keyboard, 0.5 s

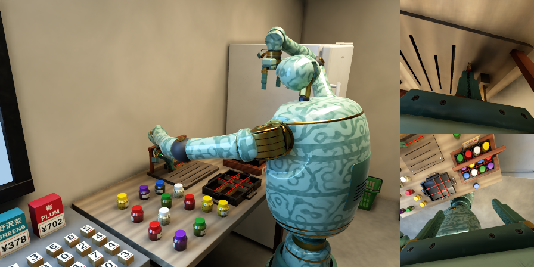R 329 191 1321, 0 100 0, 71 0 70, 110. L -138 602 1310, 25 91 32, -79 0 61, 3. Base. Camera 642, 0 31 95, 100 -1 0

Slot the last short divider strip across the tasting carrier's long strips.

L> d19 r29 s13 e12 x3
